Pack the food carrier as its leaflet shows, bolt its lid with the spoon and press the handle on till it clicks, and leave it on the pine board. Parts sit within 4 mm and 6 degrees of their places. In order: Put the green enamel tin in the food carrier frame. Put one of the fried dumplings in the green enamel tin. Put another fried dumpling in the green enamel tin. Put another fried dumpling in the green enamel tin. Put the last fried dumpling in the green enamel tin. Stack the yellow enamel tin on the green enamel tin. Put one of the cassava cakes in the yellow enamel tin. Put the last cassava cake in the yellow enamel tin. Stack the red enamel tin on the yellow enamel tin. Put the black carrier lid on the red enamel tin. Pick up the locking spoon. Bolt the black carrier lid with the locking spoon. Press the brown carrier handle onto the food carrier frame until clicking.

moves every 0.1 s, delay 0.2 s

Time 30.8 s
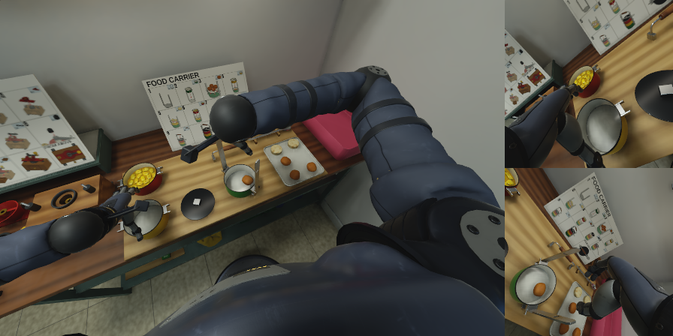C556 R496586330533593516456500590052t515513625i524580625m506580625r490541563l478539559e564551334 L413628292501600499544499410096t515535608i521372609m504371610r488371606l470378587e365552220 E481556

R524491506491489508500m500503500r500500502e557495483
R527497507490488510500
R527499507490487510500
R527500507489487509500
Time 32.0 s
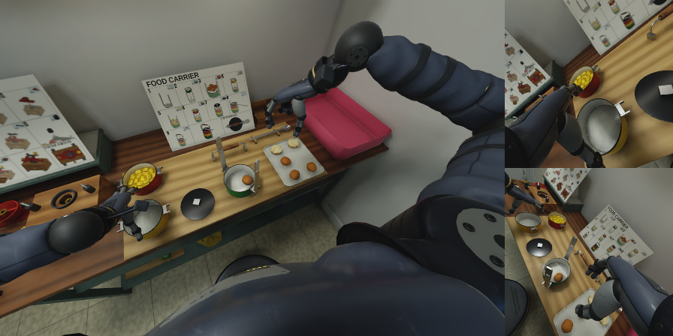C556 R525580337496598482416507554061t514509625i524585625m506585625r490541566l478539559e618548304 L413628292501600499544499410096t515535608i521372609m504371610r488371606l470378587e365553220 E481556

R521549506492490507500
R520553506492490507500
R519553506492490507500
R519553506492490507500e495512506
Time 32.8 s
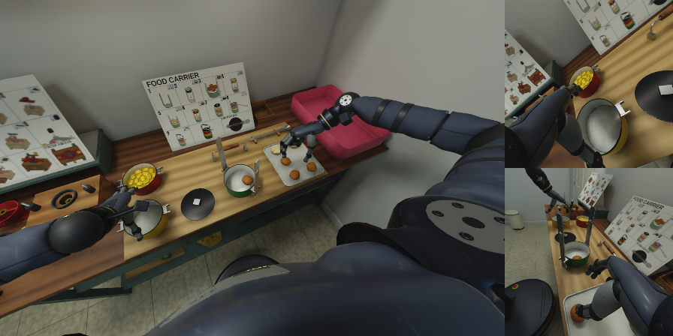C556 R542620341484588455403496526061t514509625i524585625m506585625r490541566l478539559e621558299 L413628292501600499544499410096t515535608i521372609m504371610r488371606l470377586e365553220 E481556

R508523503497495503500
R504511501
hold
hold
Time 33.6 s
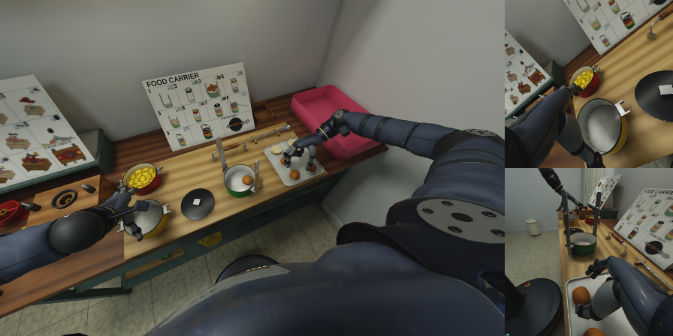C556 R547634342483583447402491517061t514509625i524585625m506585625r490541566l478539559e615567304 L413628292501600499544499410096t515535608i521372609m504371610r488371606l470377586e365553220 E481556

R498522494t501503500i500496500m500496500
R499518495t501511500i500488500m500488500
R499511497m500488500
R500505498t500511500i500488500m500488500
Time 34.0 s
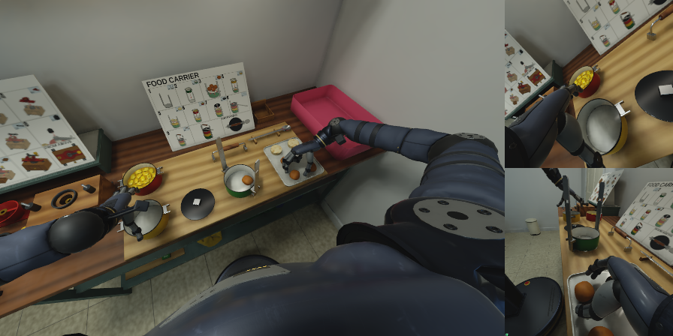C556 R546642340483583447402491517058t515510625i524583625m506583625r490541566l478539559e614569304 L413628292501600499544499410096t515535608i521372609m504371610r488371606l470377586e365553220 E481556

R500502499t500510500i500489500m500489500
Rt499503500i500499500m500495500
Rt500502499i499498499m500500499
Rt500507498i499497499m500500499r500500497l500501498
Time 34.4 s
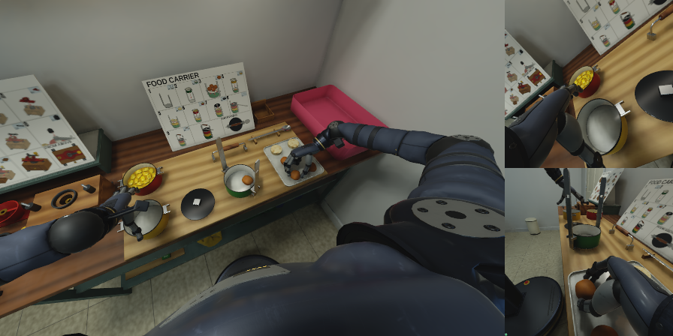C556 R546644339483583447402491517036t515519625i524571626m507570626r490541566l478539559e614571304 L413628292501600499544499410096t515535608i521372609m504371610r488371606l470377586e365553220 E481556

Rl501500497
Rt500508498i500495499m500497499l501501497
Rt500507499i499494499m500496499r499500497l501501498
Rl500500498
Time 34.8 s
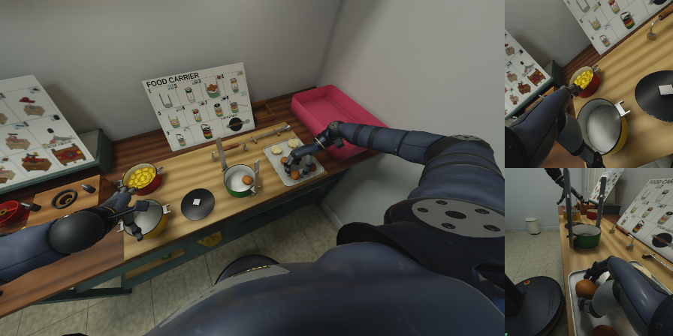C556 R546644339483583447402491517035t515521624i524572626m507571625r491541563l479539557e614571304 L413628292501600499544499410096t515535608i521372609m504371610r488371606l470377586e365553220 E481556

Ri499495499r500500497l500500498
hold
Rr500501498l500501498
R500499500
R500498500
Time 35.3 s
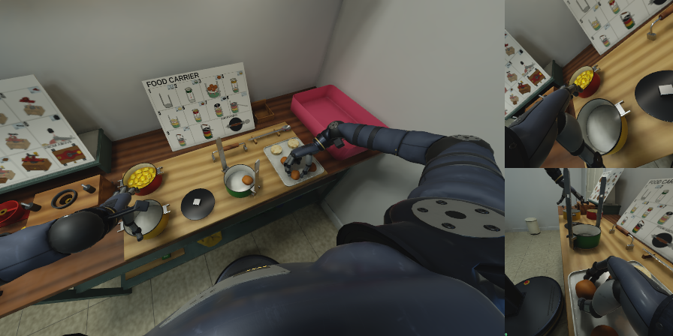C556 R546644339483583447402491517034t515521624i524570625m507569625r490541560l479540554e614571304 L413628292501600499544499410096t515535608i521372609m504371610r488371606l470377586e365553220 E481556

R499495500
R497488499
R492481498500499500500e503491500
R481478496e500490504
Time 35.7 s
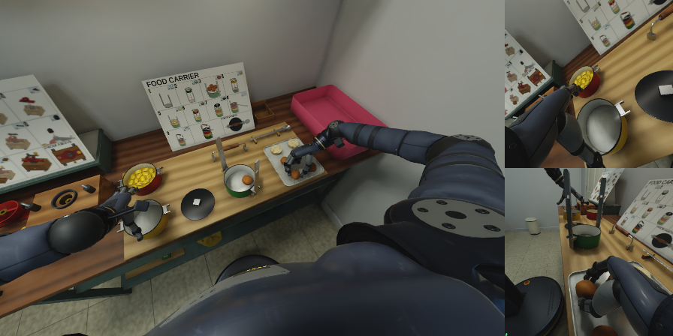C556 R546643339483583447402491517033t515521624i524570625m507569625r490541559l478541553e614570304 L413628292501600499544499410096t515535608i521372609m504371610r488371606l470377586e365553220 E481556

R468478494500498500500
R458480492500497500500
R452480490500497500500
R450481490500497500500
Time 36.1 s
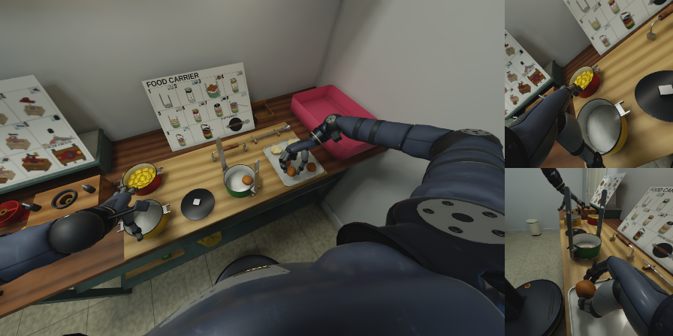C556 R538635338484584447402491515033t515522624i524570625m507569625r490542559l478541553e614567305 L413628292501600499544499410096t515535608i521372609m504371610r488371606l470377586e365553220 E481556

R450482490500497500500
R450487489500497500500e475503521
R451492488500496500500e472504521
R453500487500495501500e469508520
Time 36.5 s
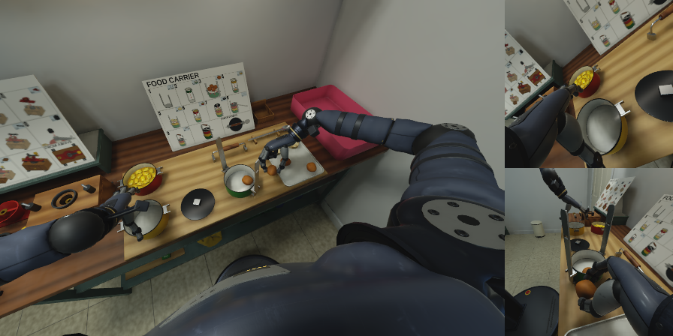C556 R518626333487583446401492511033t515522624i524570625m507569625r490542559l478541553e607569312 L413628292501600499544499410096t515535608i521372609m504371610r488371606l470377586e365553220 E481556

R457508487500494501500t502506499r500501499
R467510489500495501500
R479507493500497500500
R491504496
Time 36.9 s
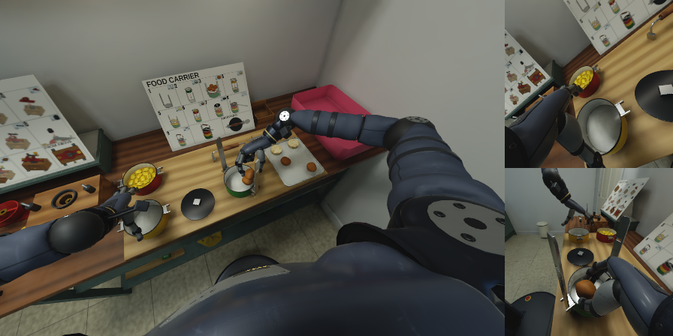C556 R498626328491583445400491503032t515522624i524570625m507569625r490542559l478541553e594572320 L413628292501600499544499410096t515535608i521372609m504371610r488371606l470377586e365553220 E481556

hold
R500500500
hold
R500500500
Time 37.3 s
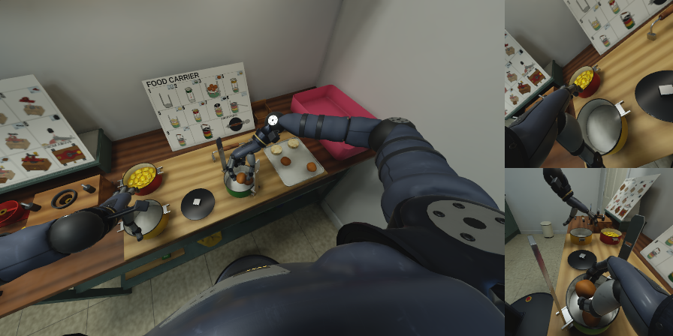C556 R492628326493583445400492500032t516522624i524570625m507568625r490542558l478541553e589574322 L413628292501600499544499410096t515535608i521372609m504371610r488371606l470377586e365553220 E481556

R500505498
R500511496
R500519494500499501500
R500523493
